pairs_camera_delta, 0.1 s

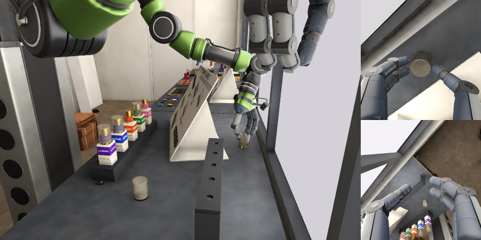R 115 -69 249, 2 95 32, -77 22 -60, 33, tips 0 -26 145, 12 25 147, -12 25 146. L 230 46 877, 8 93 36, -77 28 -57, 41, tips 0 30 145, 12 -29 147, -12 -29 147. Base. Camera 377, -2 -95 -32

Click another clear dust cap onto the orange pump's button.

R: position x=+0 y=+0 z=+0 grip=+1 thumb thumb_x=+0 thumb_y=+0 thumb_z=+0 index index_x=+0 index_y=+1 index_z=+0 middle middle_x=+0 middle_y=+0 middle_z=+0 | L: position x=+0 y=+10 z=+4 rotation rx=+0.0 ry=+0.1 rz=-0.1 grip=-25 thumb thumb_x=+0 thumb_y=-8 thumb_z=-1 index index_x=+0 index_y=+7 index_z=+0 middle middle_x=+0 middle_y=+8 middle_z=+0 | base forward=+0 left=+0 turn_left=+0.0
